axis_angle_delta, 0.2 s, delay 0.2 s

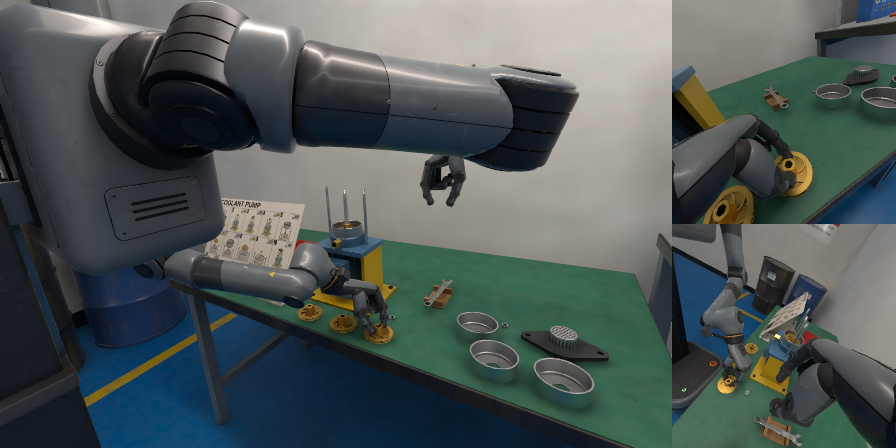R 572 -251 304, -20 1 -98, 1 100 1, 12, tips 17 26 124, 25 66 125, 6 43 74, -13 41 66. L 444 -151 28, -4 -40 -92, -100 9 0, 5, tips 17 -31 123, 25 -61 125, 6 -45 63, -13 -42 57. Base. Camera -94 -499 456, 74 61 -27, 62 -78 -8

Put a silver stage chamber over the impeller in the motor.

right position: -0.1 -7.0 -6.4; rotation: 0.00 -0.97 0.25 5.5; gripper: 1.3; thumb: 0.0 0.0 0.0; index: 0.0 -0.1 0.0; middle: 0.0 0.0 0.0; ring: 0.0 0.0 0.0
left position: 0.0 0.0 0.0; gripper: 0.0; thumb: 0.3 -1.2 -0.3; index: -0.1 1.2 -0.4; middle: 0.0 0.0 0.0; ring: 0.0 0.1 0.1
base: 0.0 0.0 0.0
